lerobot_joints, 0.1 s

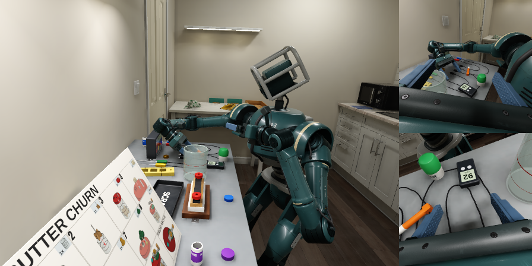R joints 67 55 -62 96 -49 108 -91, 352 -209 51, -62 48 -62, 62 79 0, 92. L joints 36 35 -2 140 -68 67 -22, 284 69 250, 0 -100 -7, -98 2 -21, 110. Torso joints 301. Base. Camera 868 817 499, -45 -85 -28, -89 46 4
{"right_j1.pos": 67.3, "right_j2.pos": 54.7, "right_j3.pos": -61.8, "right_j4.pos": 95.8, "right_j5.pos": -49.0, "right_j6.pos": 108.2, "right_j7.pos": -90.9, "right_grip.pos": 84, "left_j1.pos": 36.1, "left_j2.pos": 35.0, "left_j3.pos": -2.2, "left_j4.pos": 139.6, "left_j5.pos": -67.7, "left_j6.pos": 66.7, "left_j7.pos": -22.4, "left_grip.pos": 100, "t1.pos": 300.8, "forward.pos": 0.0, "left.pos": 0.0, "turn_left.pos": 0.0}

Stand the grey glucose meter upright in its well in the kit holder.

{"right_j1.pos": 67.4, "right_j2.pos": 54.7, "right_j3.pos": -61.9, "right_j4.pos": 95.8, "right_j5.pos": -48.9, "right_j6.pos": 108.2, "right_j7.pos": -90.8, "right_grip.pos": 84, "left_j1.pos": 36.1, "left_j2.pos": 35.0, "left_j3.pos": -2.2, "left_j4.pos": 139.6, "left_j5.pos": -67.7, "left_j6.pos": 66.7, "left_j7.pos": -22.4, "left_grip.pos": 100, "t1.pos": 300.8, "forward.pos": 0.0, "left.pos": 0.2, "turn_left.pos": 0.0}
